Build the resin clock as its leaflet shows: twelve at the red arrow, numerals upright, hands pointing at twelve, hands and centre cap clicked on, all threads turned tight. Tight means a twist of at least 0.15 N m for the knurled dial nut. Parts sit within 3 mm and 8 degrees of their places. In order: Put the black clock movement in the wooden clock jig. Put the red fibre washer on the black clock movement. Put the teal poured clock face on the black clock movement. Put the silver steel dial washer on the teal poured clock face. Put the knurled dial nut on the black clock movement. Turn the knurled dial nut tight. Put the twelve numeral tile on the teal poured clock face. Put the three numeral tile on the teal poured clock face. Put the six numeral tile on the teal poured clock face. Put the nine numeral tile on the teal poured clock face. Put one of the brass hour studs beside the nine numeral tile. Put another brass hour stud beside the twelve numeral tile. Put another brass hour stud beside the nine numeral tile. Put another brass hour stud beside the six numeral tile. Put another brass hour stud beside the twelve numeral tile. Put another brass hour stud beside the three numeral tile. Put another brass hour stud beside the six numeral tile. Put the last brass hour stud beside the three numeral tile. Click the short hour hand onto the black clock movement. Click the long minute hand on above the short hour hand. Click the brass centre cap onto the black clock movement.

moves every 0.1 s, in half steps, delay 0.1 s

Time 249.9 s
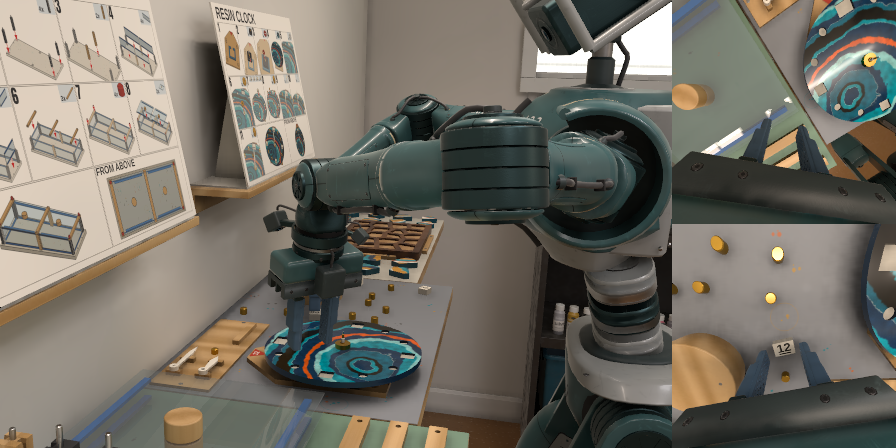C513 R494610575499600500497500400042e546524621 L494585467489599513577500563035e539519397

L483488440502422505500
L485488444500428504500
L488492452501438503500
L490498466501458503500
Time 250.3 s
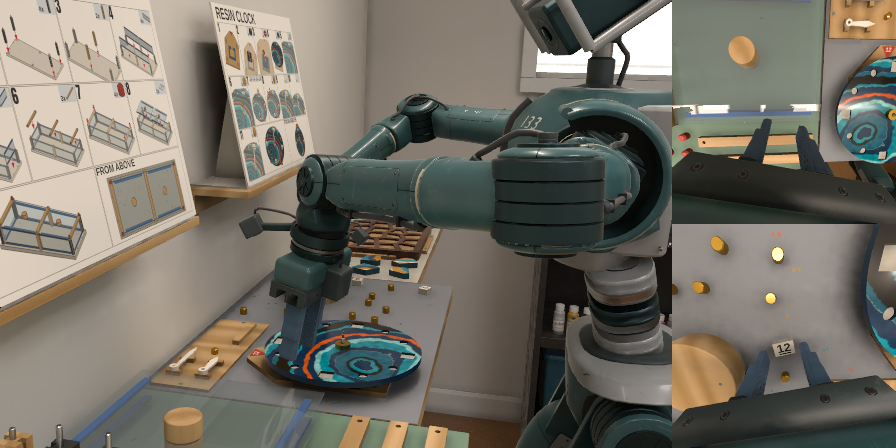C513 R495610575499600500497500400042e546524621 L491583457482598508540500592035e545522393

L495504479499476502500
L497506492
hold
L500500500500500500500
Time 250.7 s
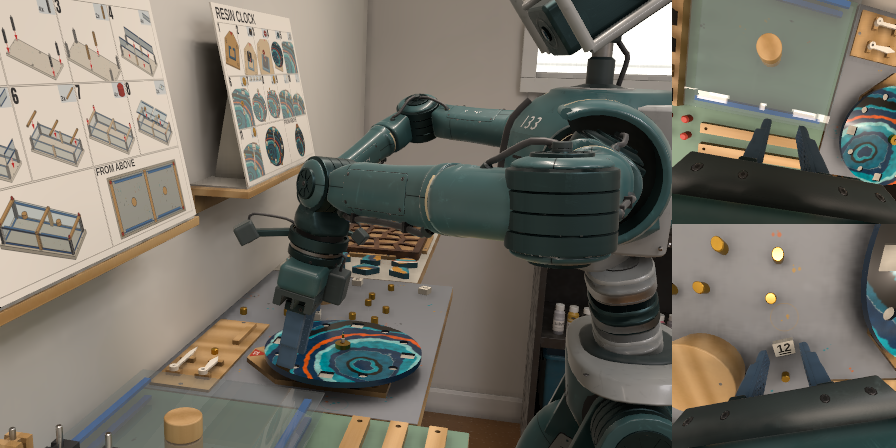C513 R495610575499600500497500400042e546524621 L490583453479598505525500597035e548524391

hold
R500502500 L502500501
R500510500
R501518498499500497500
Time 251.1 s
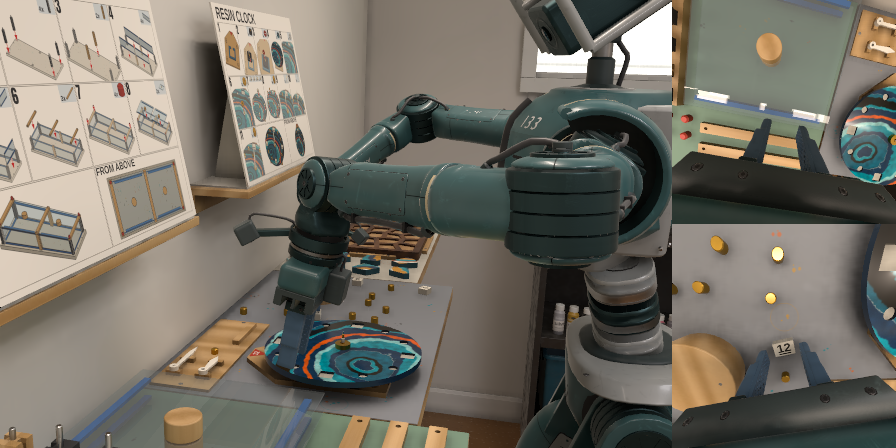C513 R495611575499600500497500400042e546525621 L490583453479598505525500597035e548524391

R501522498
R500522500500500500500
hold
R500504500
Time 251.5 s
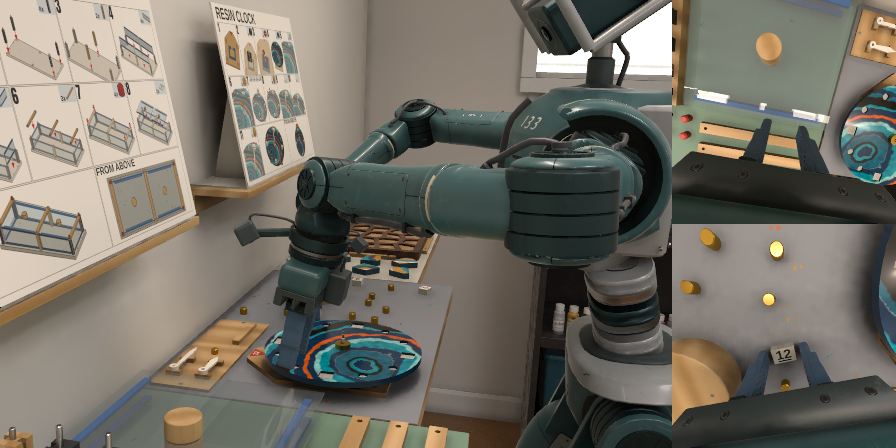C513 R495615575500600500497500400042e545527620 L490583453479598505525500597035e548524391

hold
R500500500500500500474
hold
hold
hold
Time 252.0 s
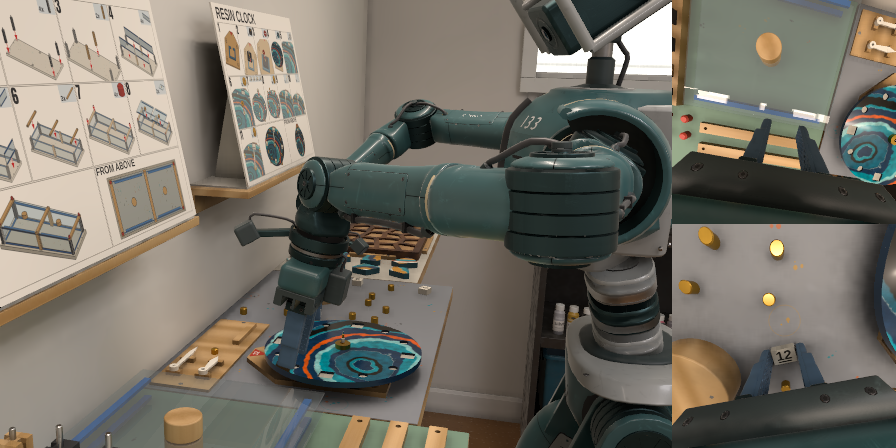C513 R495615575500600500497500400030e545527620 L490583453479598505525500597035e548524391

hold
hold
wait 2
R500486500500504500500
R499470497500512500500
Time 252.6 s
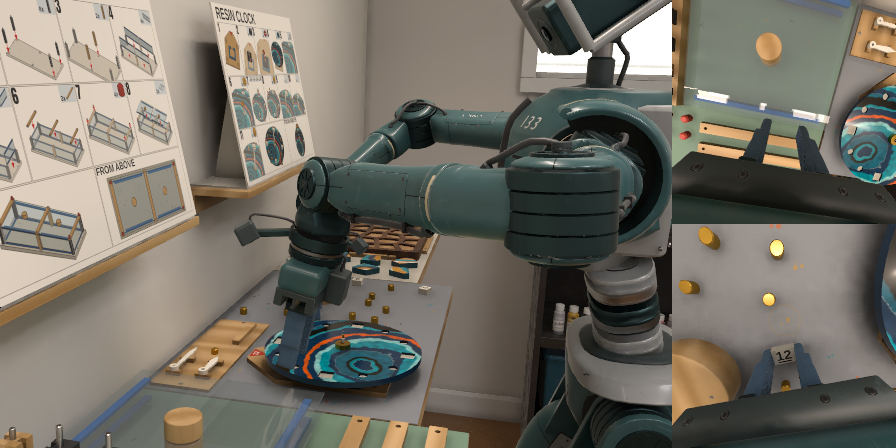C513 R495614575500600500496500400029e545527621 L490583453479598505525500597035e548524391

R497450487500526500500
R495442478500540500500
R494454472500558500500
R493474470501572498500
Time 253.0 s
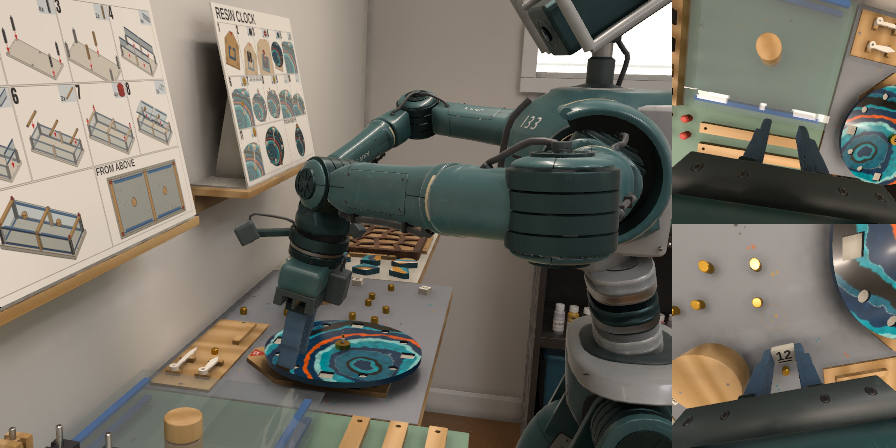C513 R494604572499600500474500403029e545522620 L490583453479598505525500597035e548524391

R492490467501576498500e484490474
R491494464500578500500e483488471
R490498462500578500500e482492469
R489498459500578500500
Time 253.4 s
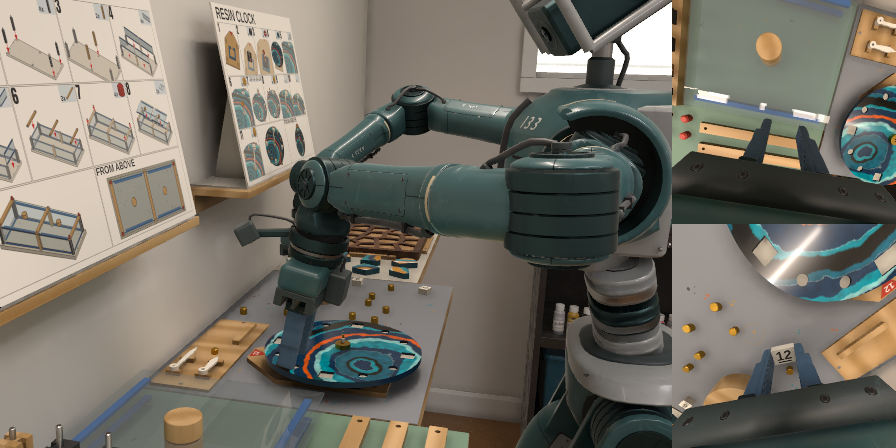C513 R492602563500600500422500438029e541519613 L490583453479598505525500597035e548524391

R490500457500578500500
R490500457499578502500
R490500457499580502500
R490500457500578500500
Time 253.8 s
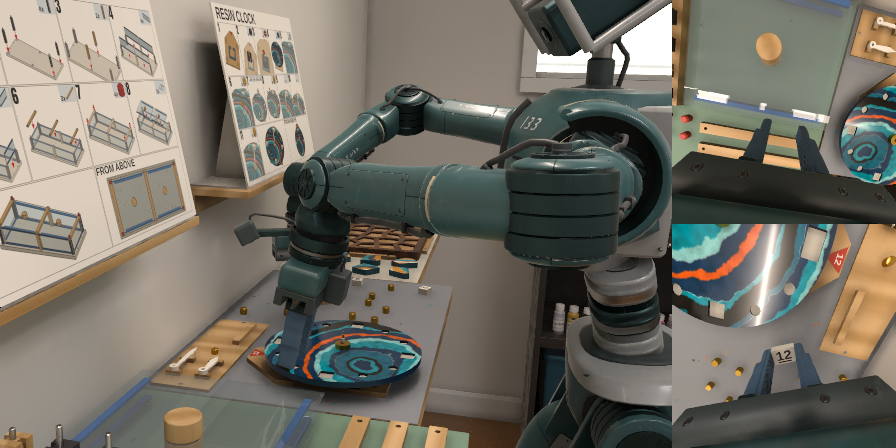C513 R490602556500600500401500483029e538519608 L490583453479598505525500597035e548524391

R490500457500578500500
R490500457500580500500e485494459
R489500459500578500500e486492457
R490500457500578500500
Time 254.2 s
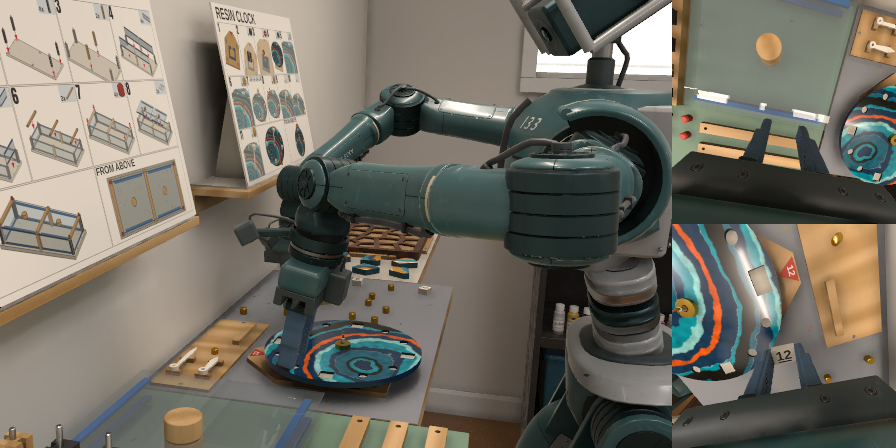C513 R488602546500600499408500540029e534519600 L490583453479598505525500597035e548524391

R490500457499578502500
R490500457499578502500
R489500459500578500500
R489500459500578500500
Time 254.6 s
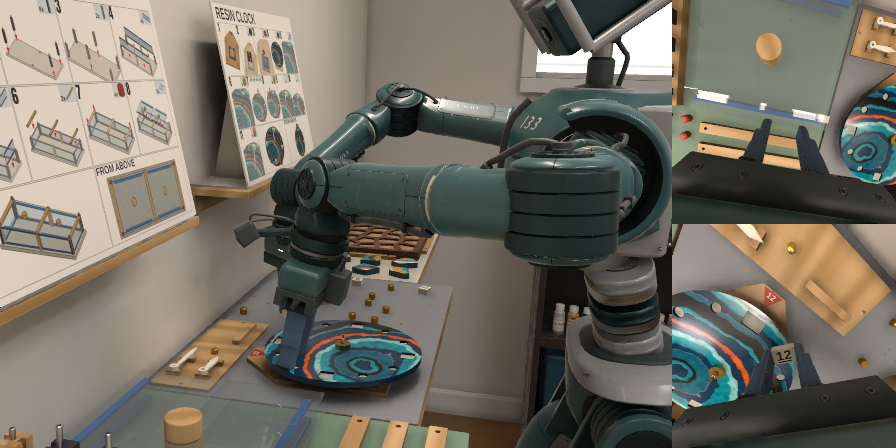C513 R485602537499600499445500583029e532518591 L490583453479598505525500597035e548524391

R489500459500578500500
R490500457500578500500
R492500462502570501500
R493504470502560501500
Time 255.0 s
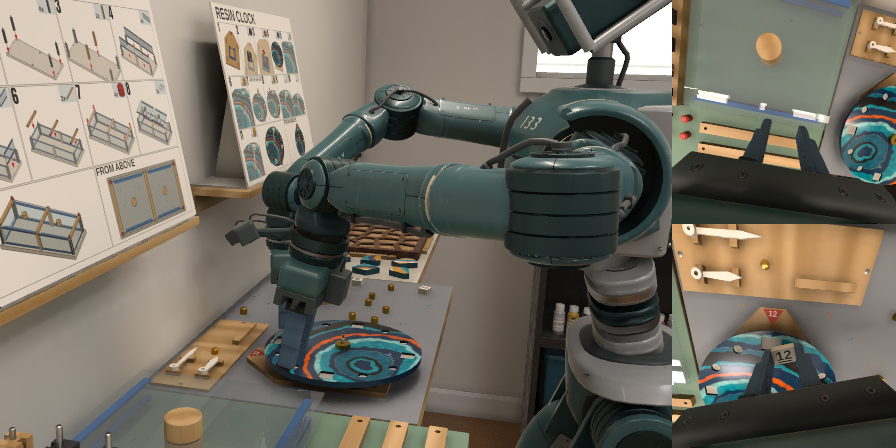C513 R483602528499600500504500600029e530519580 L490583453479598505525500597035e548524391

R495510479499540502500
R496514489499518502500
R499510497500506500500
R500504500
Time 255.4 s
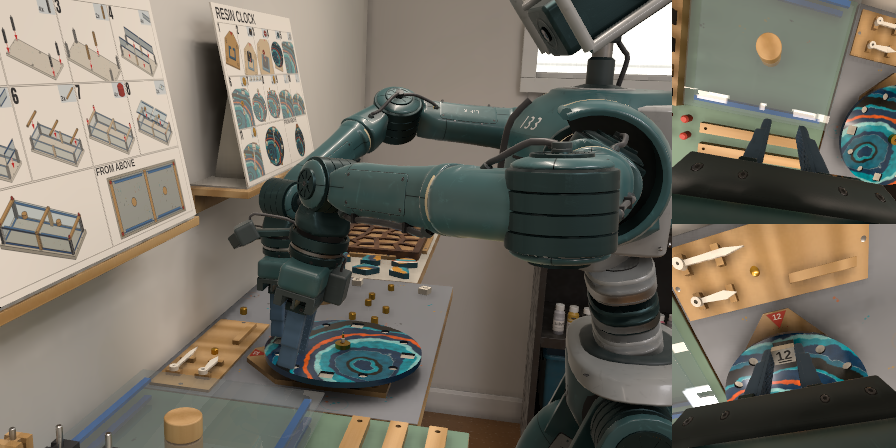C513 R482604525498600500523500597029e530520576 L490583453479598505525500597035e548524391

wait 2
R500502500500500500500
R500506500
R500510500500502500500
R500510500
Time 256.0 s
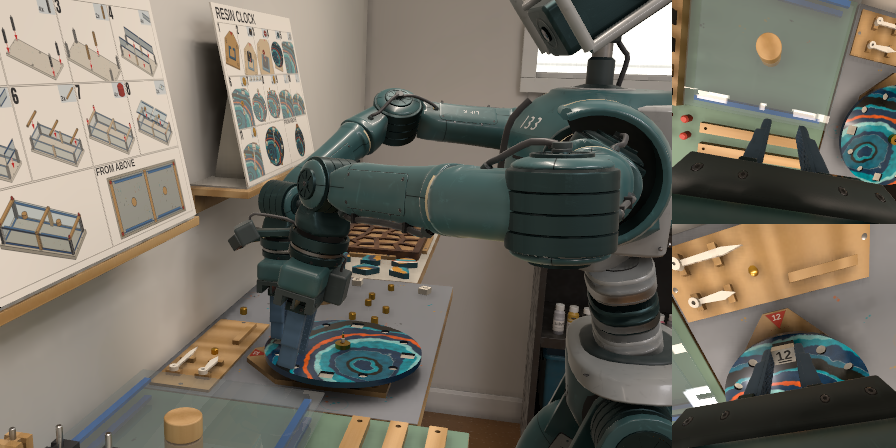C513 R482605525499600500524500597029e530521576 L490583453479598505525500597035e548524391

R500512500
R500512500
R500508500
hold
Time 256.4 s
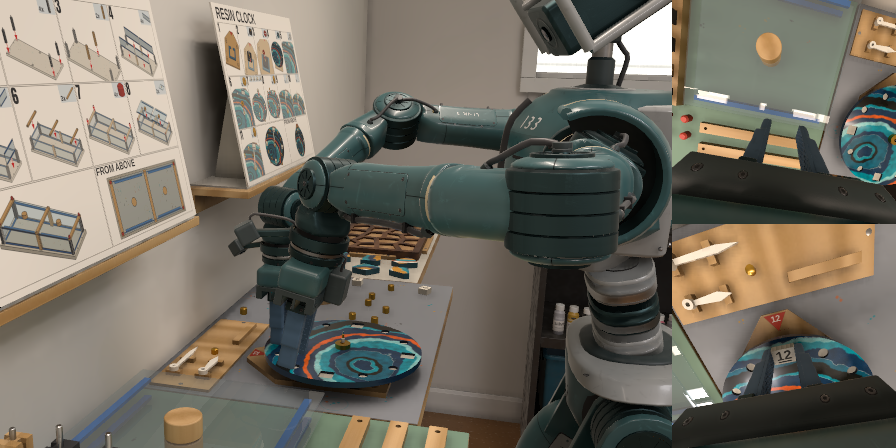C513 R482607525499600500524500597029e529522576 L490583453479598505525500597035e548524391

hold
R500502500500500500512
hold
R500502500
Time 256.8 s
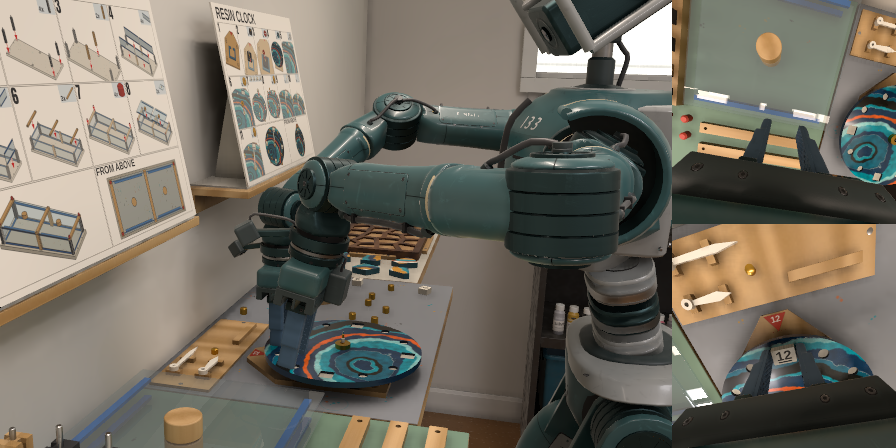C513 R482608525498600500524500597038e529522576 L490583453479598505525500597035e548524391

hold
R500498500
R500484500502496501500
R505468509500492504500e505462513
R516460539501490507500e511442546
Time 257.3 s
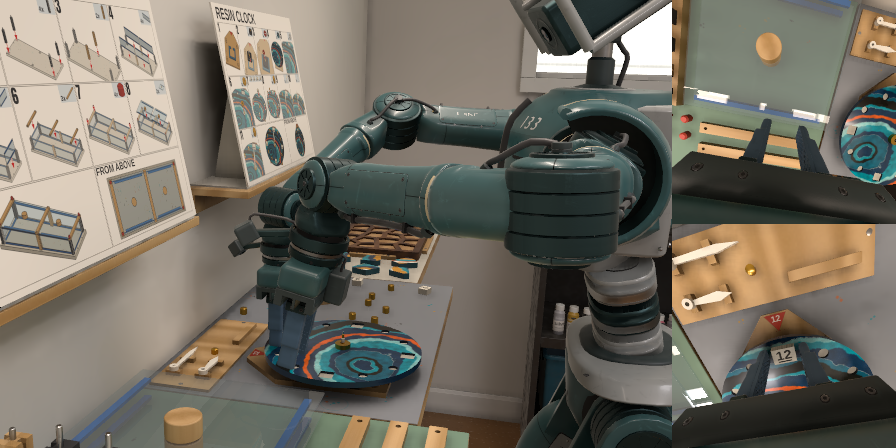C513 R482606525498600501523500597041e529522576 L490583453479598505525500597035e548524391

R531466573502488510500e517440578
R543484602502486510500e528446601
R551498619501486507493
R554506625501488507500e546476619
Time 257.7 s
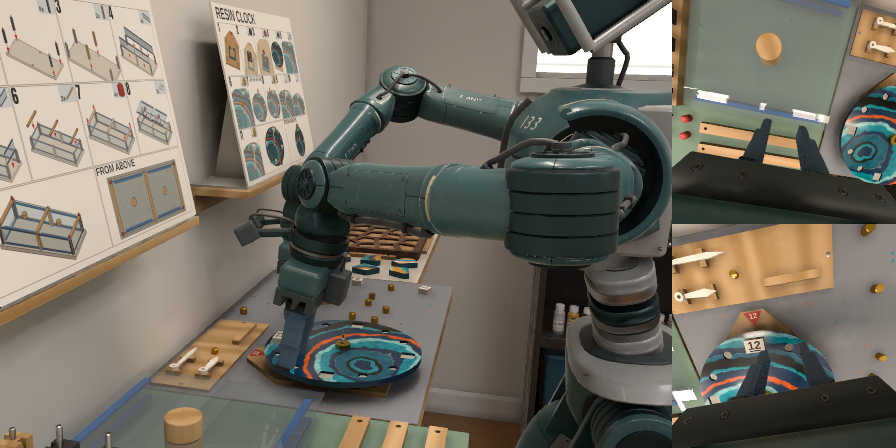C513 R488600538491600501515500599041e533510590 L490583453479598505525500597035e548524391

R553506627501488507500e557498629
R546506628501488507500e569522632
R535508631501488507500e581540629
R527508634500486509500e594546620
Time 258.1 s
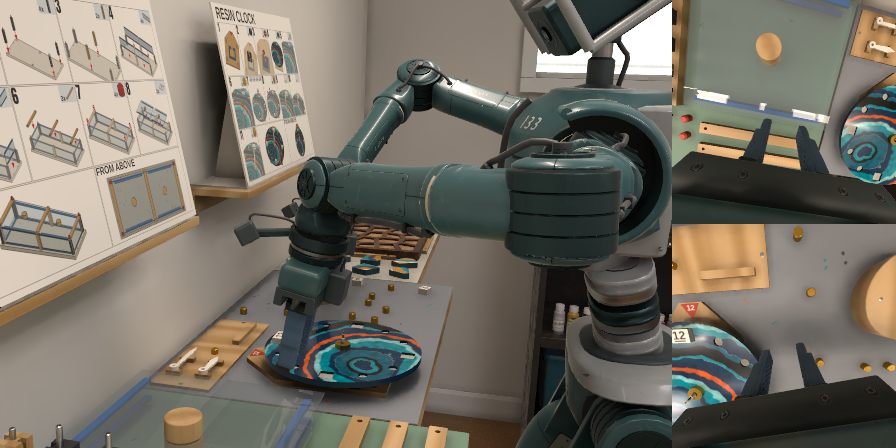C513 R499601565485599501505500600034e546508617 L490583453479598505525500597035e548524391

R520508635500486509500e601538602
R511506635500484509500e605540585
R502506635501484512500e602538568
R499506638501486512500
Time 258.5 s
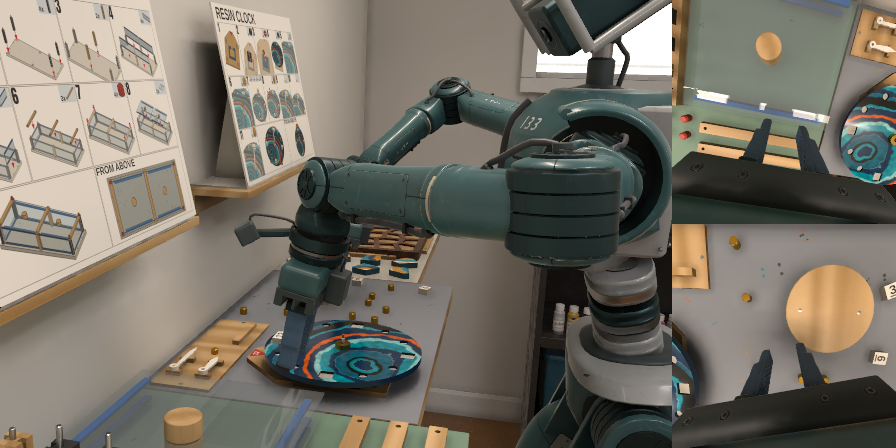C513 R504602597477597498493500600034e573519643 L490583453479598505525500597035e548524391

R493506635499486511500
R484506632499484511500
R465510616500486509500
R434514579500492504500
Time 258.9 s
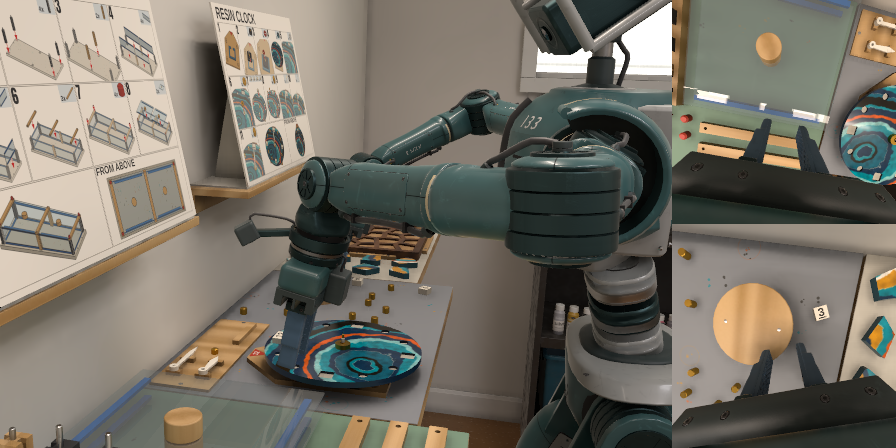C513 R502604622471595495484500599034e584523647 L490583453479598505525500597035e548524391

R418518540
R440526513
R474526503
R492516498
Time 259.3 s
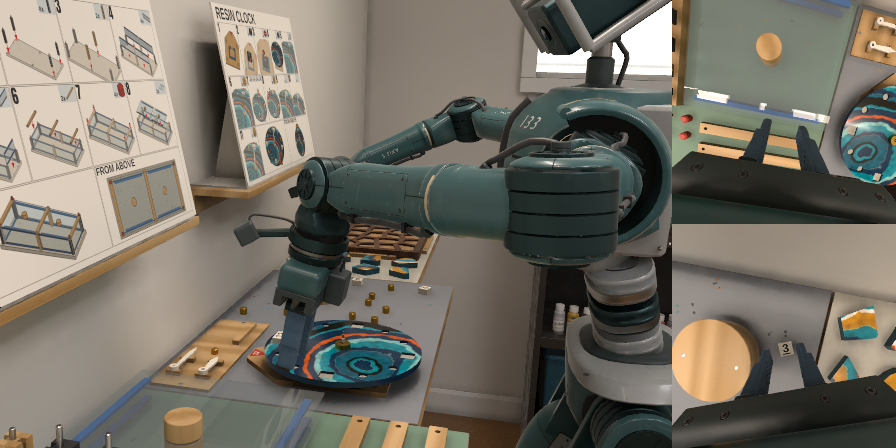C513 R489609634470595494480500598034e574527644 L490583453479598505525500597035e548524391

R496504498
hold
hold
R501508498499500502500e501496498
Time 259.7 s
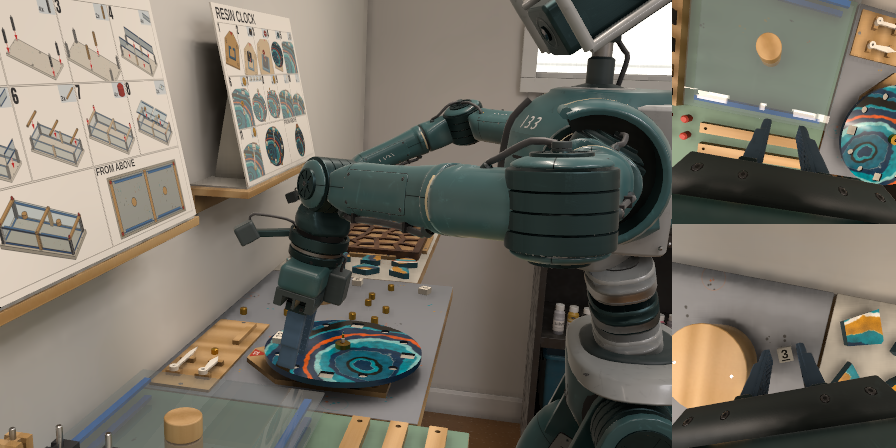C513 R488610634469595494480500598034e574528644 L490583453479598505525500597035e548524391

R503516499
R503520499
R500520500502500501500
hold
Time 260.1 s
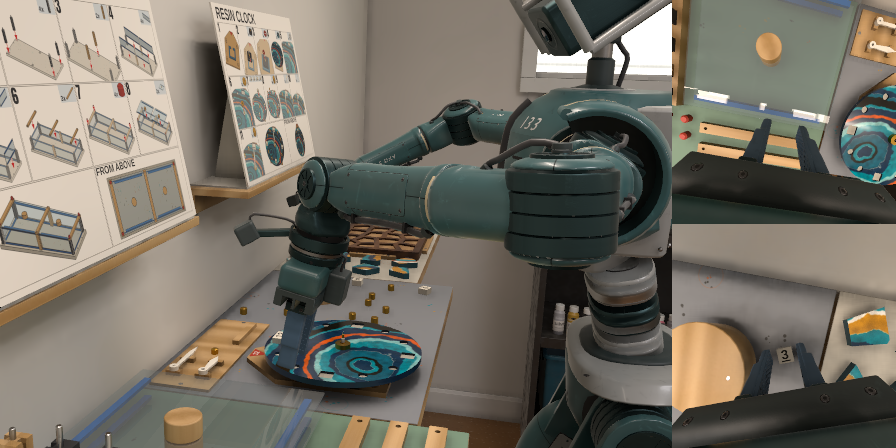C513 R488613634468595494480500598034e573528643 L490583453479598505525500597035e548524391

R500504500
R500500500
R500500500500500500475
hold
hold
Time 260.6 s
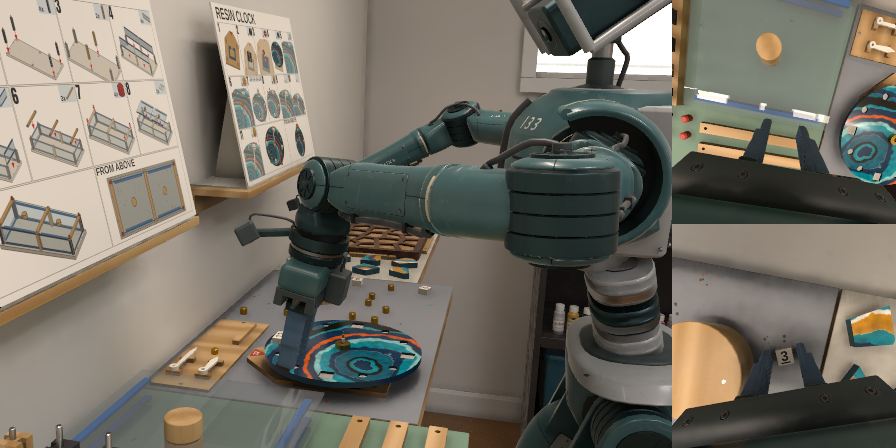C513 R488614634468595494480499598033e573529643 L490583453479598505525500597035e548524391

hold
hold
hold
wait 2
R503488499
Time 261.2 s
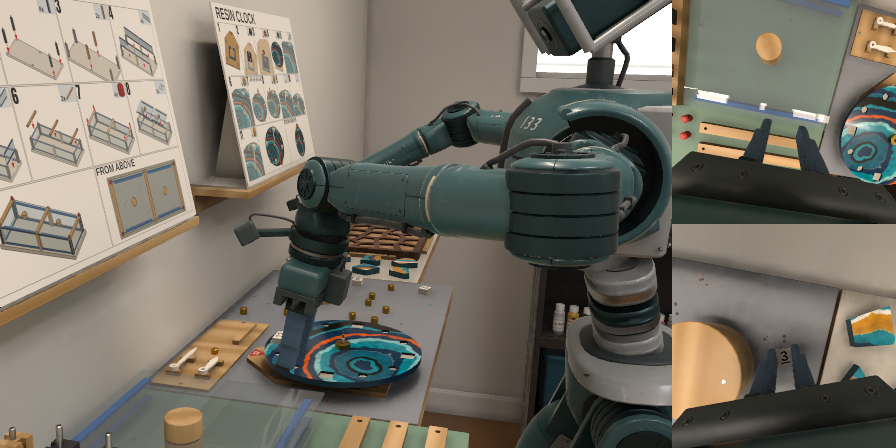C513 R488614634468595494480499598020e573529643 L490583453479598505525500597035e548524391

R513474497
R540462491500502500500
R571460482498506499500
R591458465498508499500
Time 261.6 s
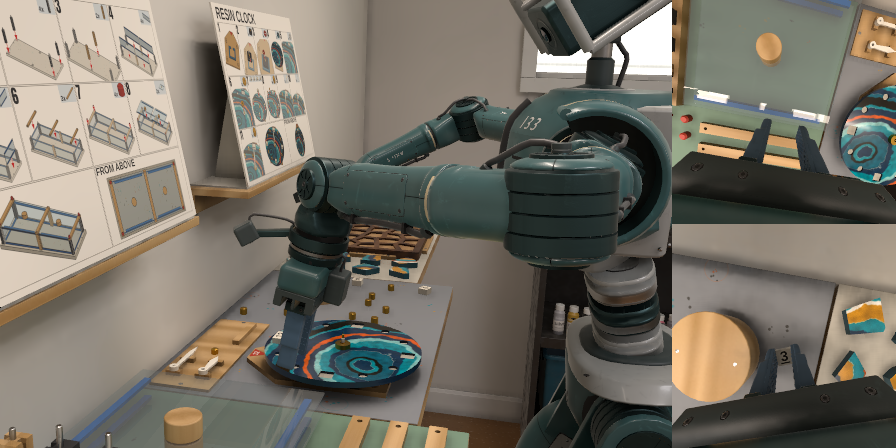C513 R496607632468595495482499598020e582525647 L490583453479598505525500597035e548524391

R595462442498510499500
R568474413500514500500
R534488385501518498500
R511496369499518497500
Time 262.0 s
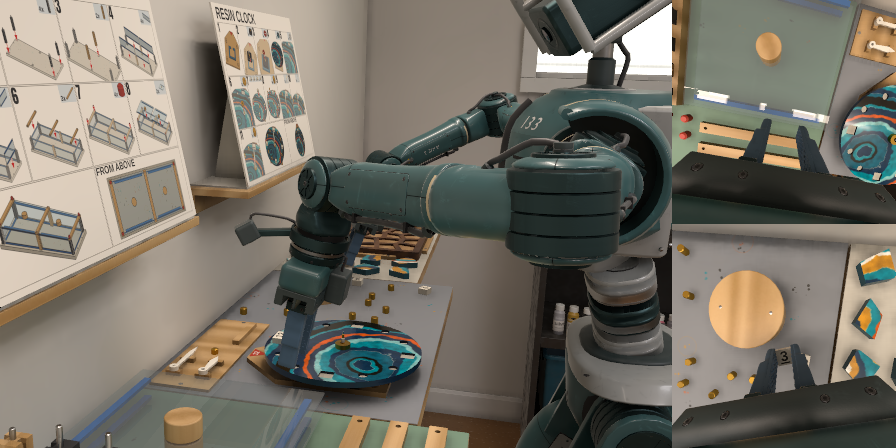C513 R510601618467594497490499600020e593524650 L490583453479598505525500597035e548524391

R506500367498518499500
R504500370500518500500
R506498371500516500500
R505498368498516499500
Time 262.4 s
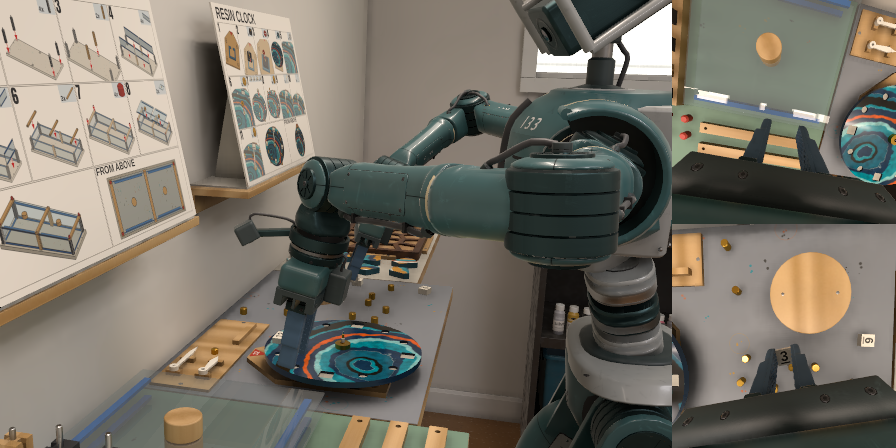C513 R511601587467595502504499600020e571523642 L490583453479598505525501597035e548524391

R504500370498518499500e392506429
R504500370500518500500e392506415
R506500371499518502500e400512404
R504500384497516501500e418514404
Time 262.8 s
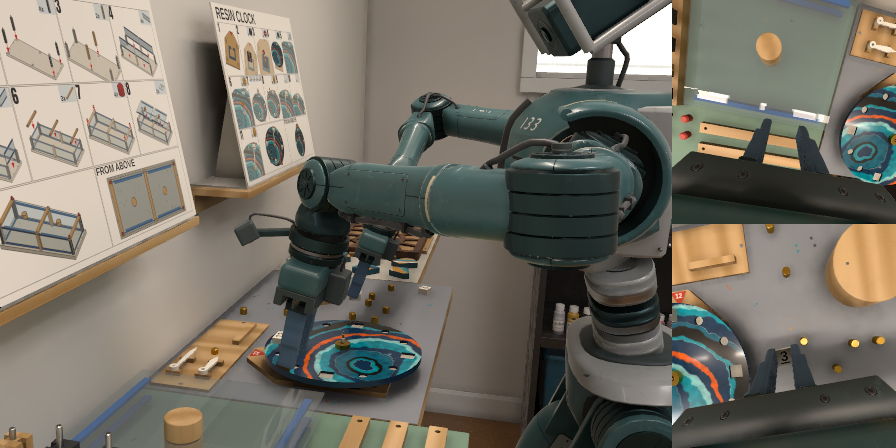C513 R512601562468595505515500599020e554524630 L490583453479598505525501597035e548524391

R504502402498514499500e435512410
R502506434e459514438
R501516467500504500500e480516468
R499514488
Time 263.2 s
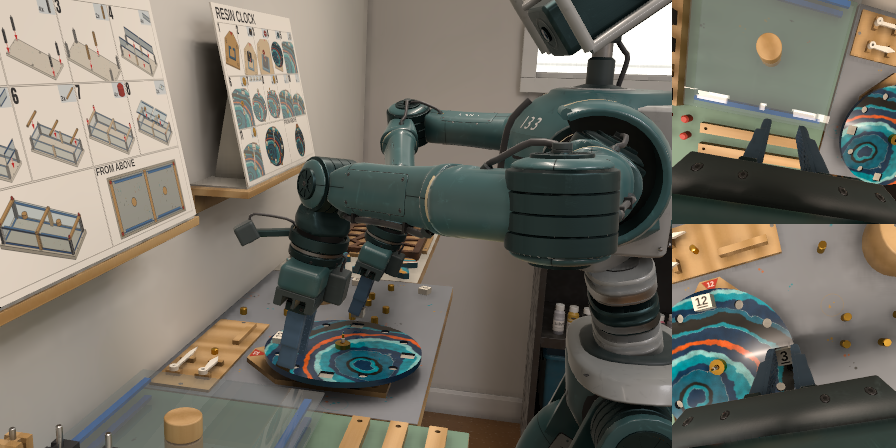C513 R513602544469595507524500597020e539528611 L490583453479598505525500597035e548524391

R501506498
hold
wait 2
R499504502
R497508501
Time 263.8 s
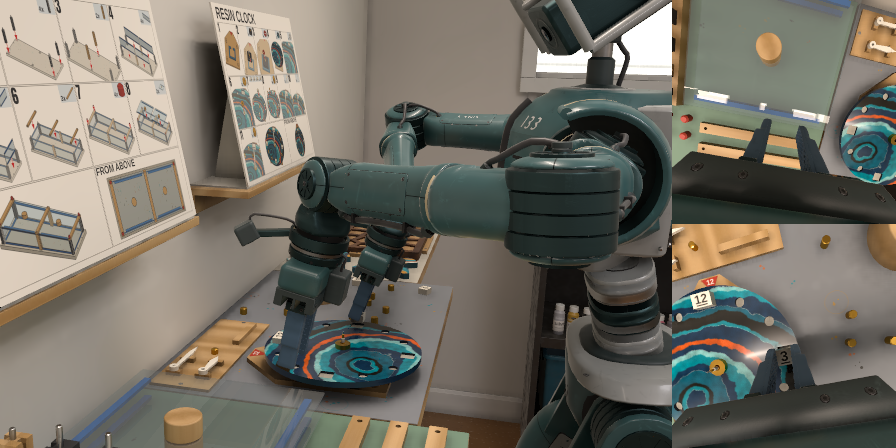C513 R513603544468595507524501597020e539528611 L490583453479598505525500597035e548524391

R497510501
R500510500
R500512500502500501500
R500512500
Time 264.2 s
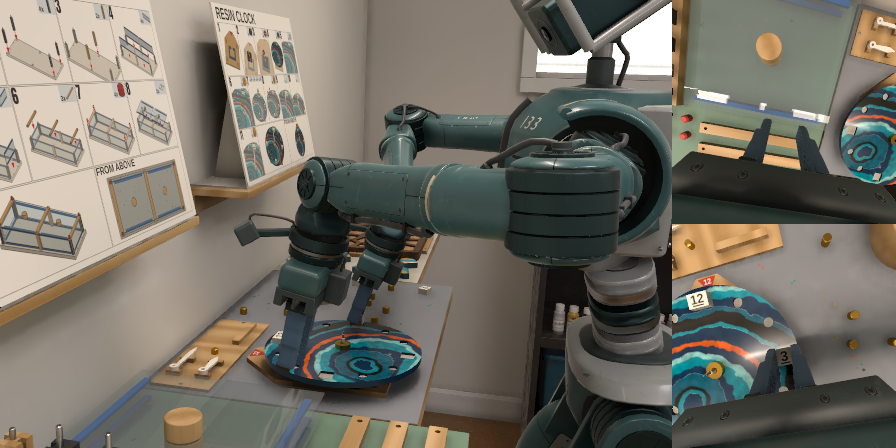C513 R512605544469595507524500597020e539529611 L490583453479598505525500597035e548524391

hold
hold
R501502498500500500512
hold
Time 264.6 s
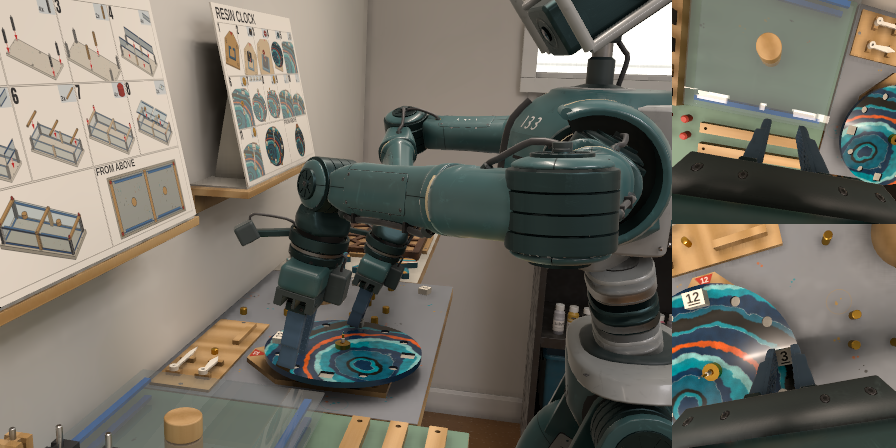C513 R512606544468594508524500597020e538530610 L490583453479598505525500597035e548524391

hold
hold
R500498500
R500486500499496497500
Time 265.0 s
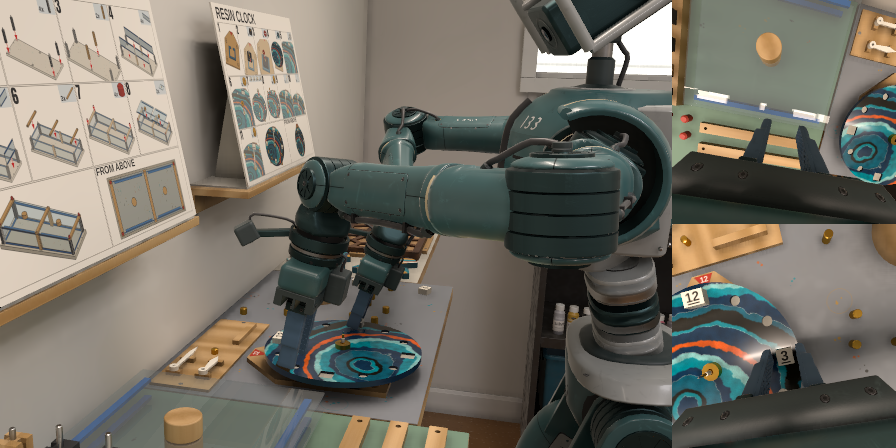C513 R512607544468594508524500597032e538530610 L490583453479598505525500597035e548524391

R500468504499490497500
R500444518498476495503
R500432540497462492500
R503456580499450488500e570458593
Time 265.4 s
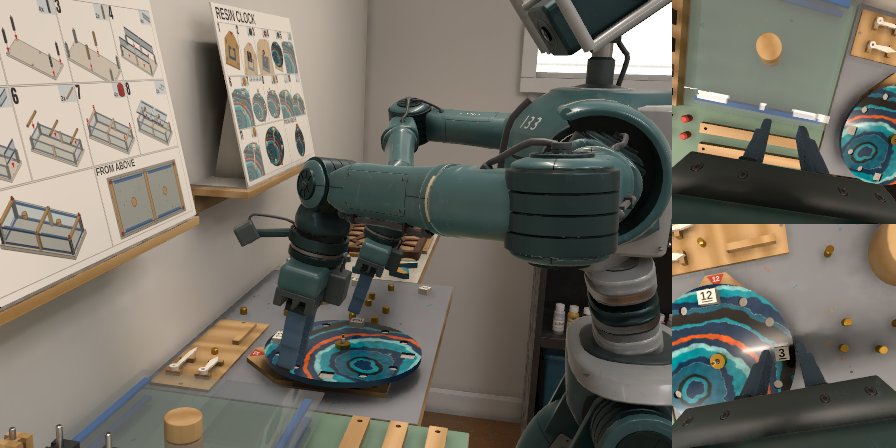C513 R513596548471596502508500600035e543523618 L490583453479598505525500597035e548524391

R504490614500442487500e592478603
R505512630502442487500e601498597
R505518634504442488500e603506585
R505520634504442488500e595508565
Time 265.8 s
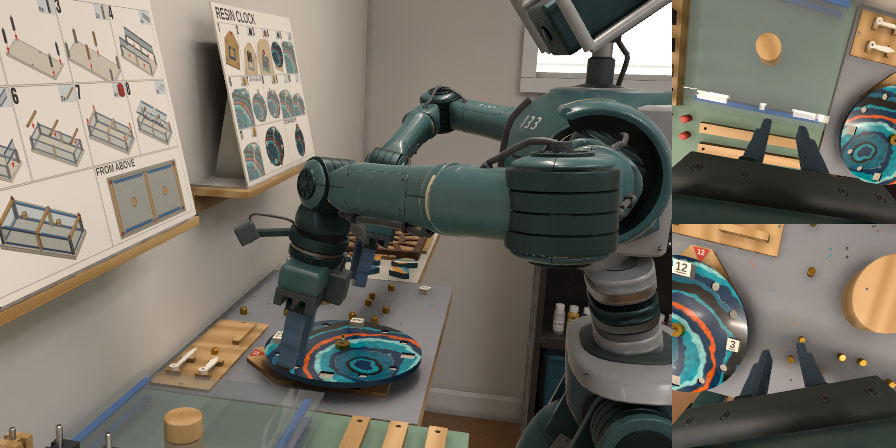C513 R514597574481598493467500594035e564521638 L490583453479598505525500597035e548524391

R505518634505442489500e583504548
R506518632507442490500
R503518633509442491500
R504520636509442491500
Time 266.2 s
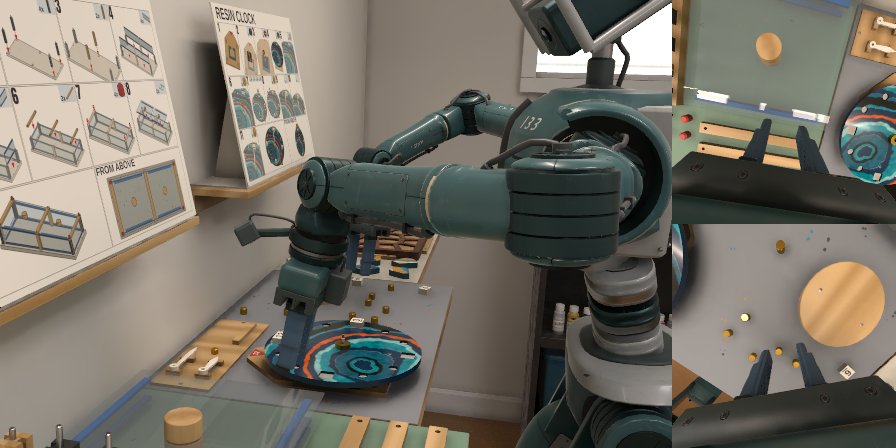C513 R515600603491599492431500573035e580523646 L490583453479598505525500597035e548524391

R504520631510442494500
R504530614512442495500
R503538584512446495500
R499538547509458495500e488506496
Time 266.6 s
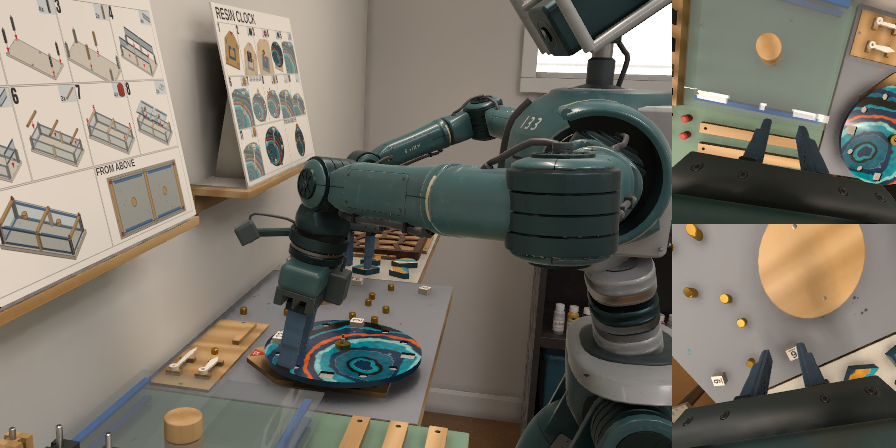C513 R516607626499600497408500540035e585526648 L490583453479598505525500597035e548524391

R498530517505474498500e487500496
R499516502504488500500
R500504500502496501500
hold
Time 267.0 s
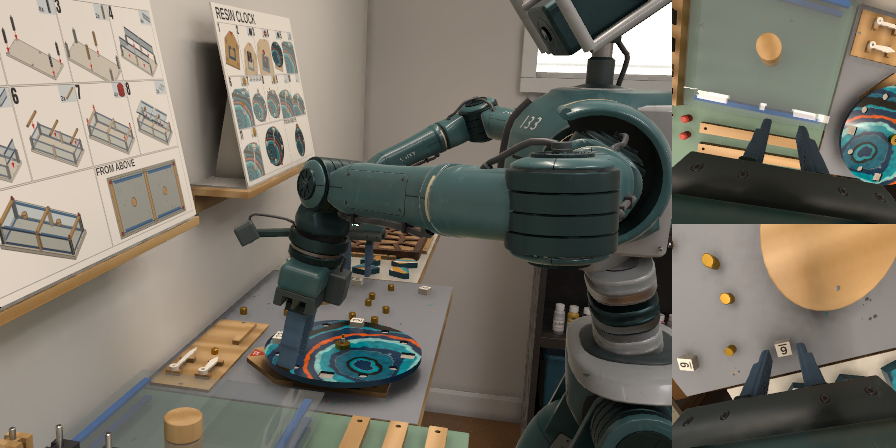C513 R516611629500600500404500528035e583526647 L490583453479598505525500597035e548524391

R500500500
hold
R501508498
R501516498502500501500
R500522500
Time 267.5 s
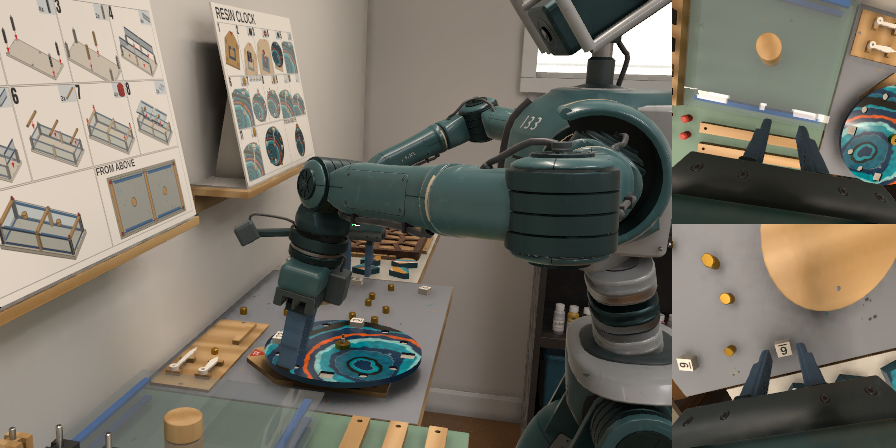C513 R516611628500600500404500528035e583526647 L490583453479598505525500597035e548524391

R500520500
R500512500
hold
hold
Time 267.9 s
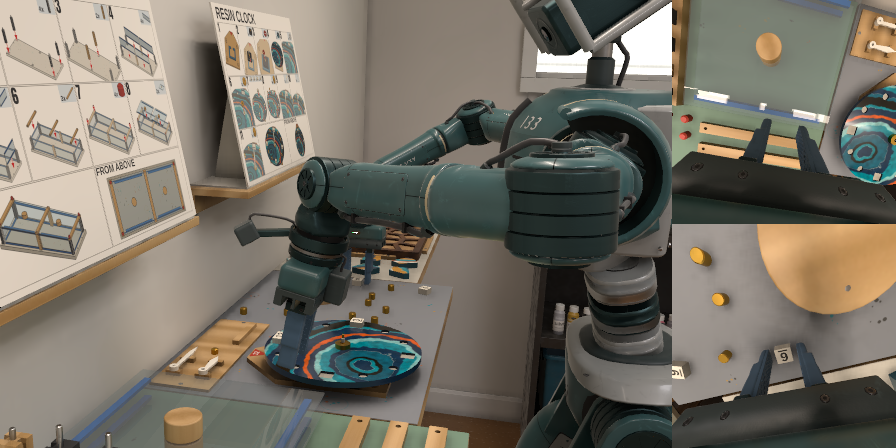C513 R516615628499600500404499528035e582528647 L490583453479598505525500597035e548524391

R500500500500500500474
hold
hold
hold
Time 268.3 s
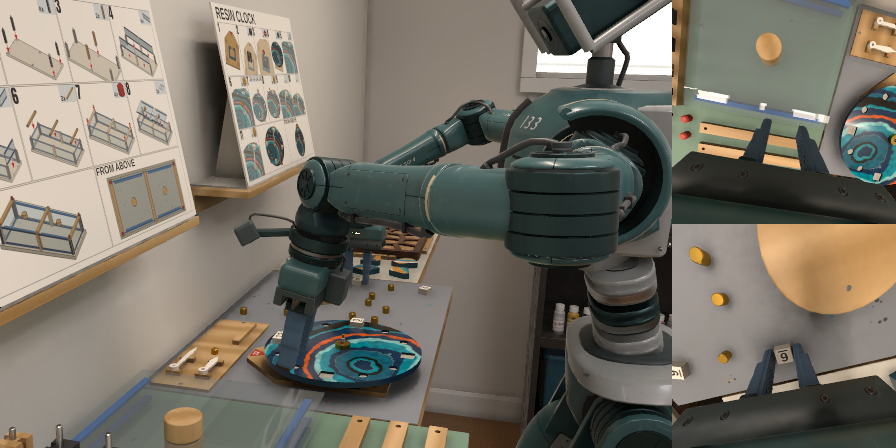C513 R516615628499600500404499528022e582528647 L490583453479598505525500597035e548524391

hold
hold
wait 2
R500486500500494500500
R502468496500488500500
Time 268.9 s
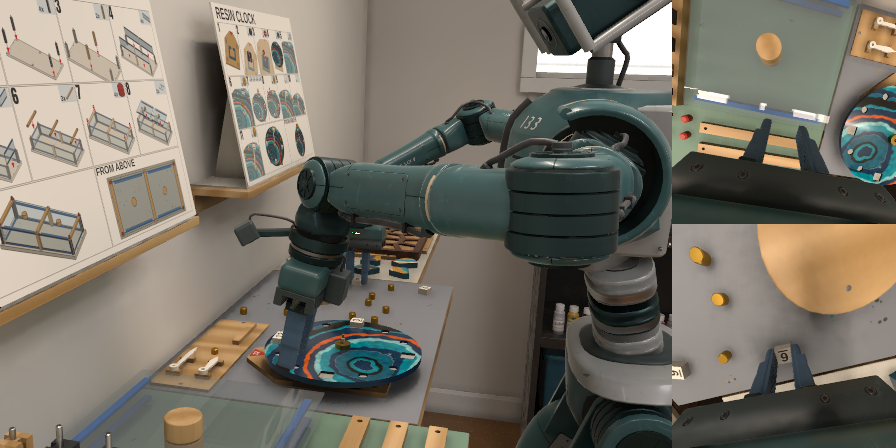C513 R516615628499600500404499528020e582528647 L490583453479598505525500597035e548524391

R503444479500476500500
R507434454500462500500
R512450417500454500500
R518478386498452499500
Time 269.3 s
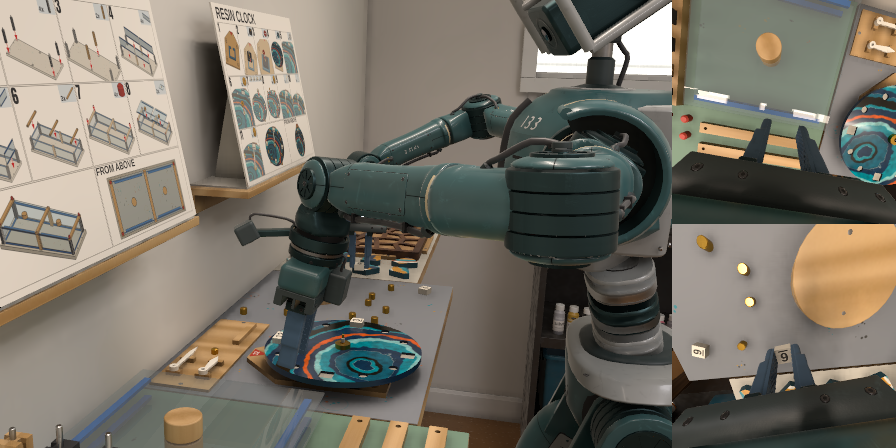C513 R518603619499600501400499502020e584524647 L490583453479598505525500597035e548524391

R519496371498452499500e448488479
R520500369500452500500
R521500368500452500500
R521500368498452499500
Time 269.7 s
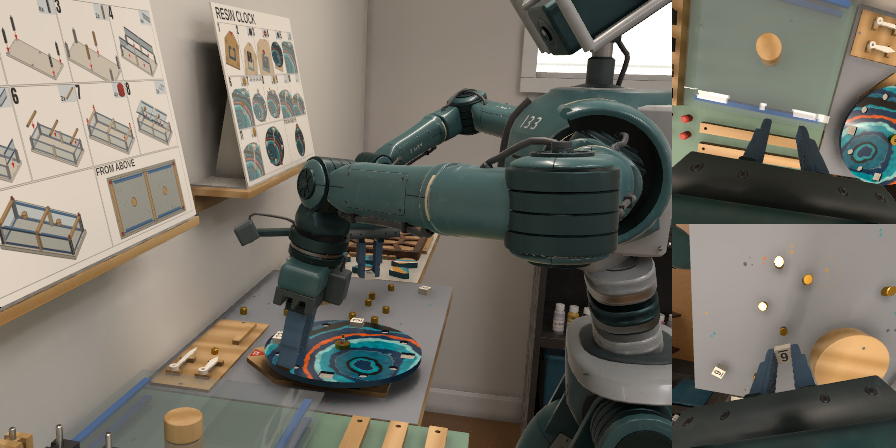C513 R522602591499600501406499467020e571522642 L490583453479598505525500597035e548524391

R521500368498452499500
R521500368500452500500e409496431
R519500367500452500500e408498419
R518500368498452499500e416500414
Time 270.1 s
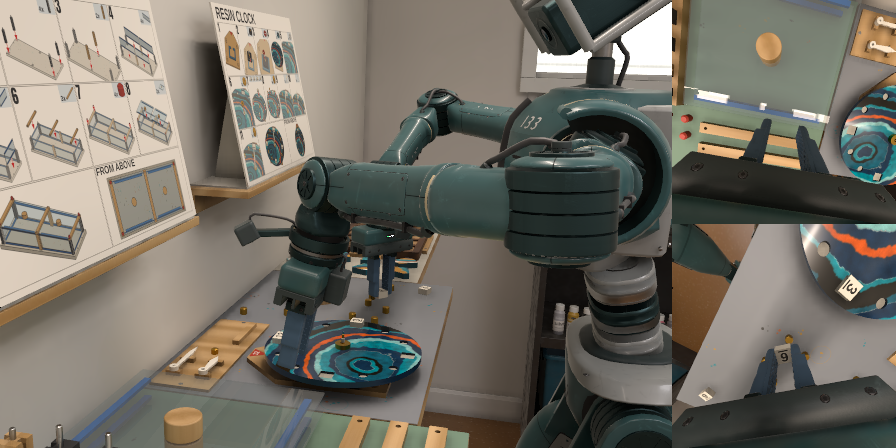C513 R526602562499600501423500436020e552522628 L490583453479598505525501597035e548524391

R520500369498454499500e422502406
R520500369498454499500
R520500369499454502500
R520500369499454502500
